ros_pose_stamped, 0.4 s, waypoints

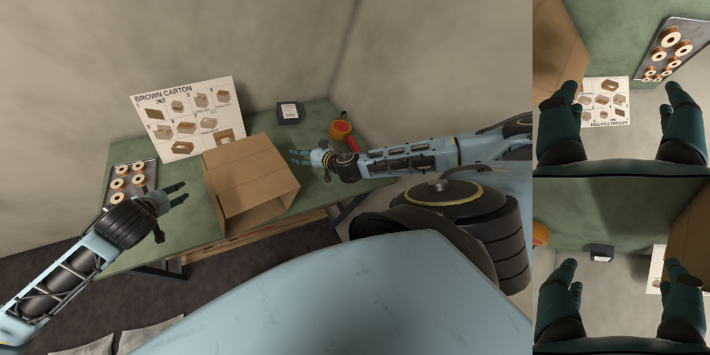R 451 -390 169, 82 -9 -56, 8 100 -3, 112, tips 19 -66 131, 19 66 131, -19 66 131, -19 -66 131. L 469 129 220, 68 -1 -74, 9 99 6, 112, tips 19 66 131, 19 -66 131, -19 -66 131, -19 66 131. Base. Head -28 57. Camera 115 -34 694, 48 -25 -84, -46 -89 0
right_pose: {position: {x: 0.4508, y: -0.3901, z: 0.1687}, orientation: {x: 0.029, y: 0.883, z: -0.035, w: 0.468}}
right_gripper: {position: 0.1117}
right_thumb: {thumb_x: 0.0191, thumb_y: -0.0657, thumb_z: 0.1307}
right_index: {index_x: 0.0186, index_y: 0.0657, index_z: 0.1312}
right_middle: {middle_x: -0.0186, middle_y: 0.0657, middle_z: 0.1309}
right_ring: {ring_x: -0.0186, ring_y: -0.0664, ring_z: 0.1308}
left_pose: {position: {x: 0.4694, y: 0.1294, z: 0.2204}, orientation: {x: 0.054, y: 0.930, z: 0.014, w: 0.363}}
left_gripper: {position: 0.1117}
left_thumb: {thumb_x: 0.0186, thumb_y: 0.0658, thumb_z: 0.1309}
left_index: {index_x: 0.0186, index_y: -0.0656, index_z: 0.1311}
left_middle: {middle_x: -0.0186, middle_y: -0.0664, middle_z: 0.1313}
left_ring: {ring_x: -0.0186, ring_y: 0.0662, ring_z: 0.1312}
base: {forward: 0.0000, left: 0.0000, turn_left: 0.000}
head: {pan: -0.483, tilt: 0.995}

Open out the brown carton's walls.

right_pose: {position: {x: 0.4579, y: -0.3768, z: 0.1125}, orientation: {x: 0.004, y: 0.804, z: -0.005, w: 0.594}}
right_thumb: {thumb_x: 0.0191, thumb_y: -0.0659, thumb_z: 0.1306}
right_index: {index_x: 0.0186, index_y: 0.0656, index_z: 0.1313}
right_middle: {middle_x: -0.0186, middle_y: 0.0656, middle_z: 0.1313}
right_ring: {ring_x: -0.0186, ring_y: -0.0663, ring_z: 0.1309}
left_pose: {position: {x: 0.4757, y: 0.1146, z: 0.1277}, orientation: {x: 0.012, y: 0.826, z: -0.006, w: 0.563}}
left_thumb: {thumb_x: 0.0186, thumb_y: 0.0663, thumb_z: 0.1315}
left_index: {index_x: 0.0186, index_y: -0.0649, index_z: 0.1317}
base: {forward: -0.0001, left: 0.0001, turn_left: 0.000}
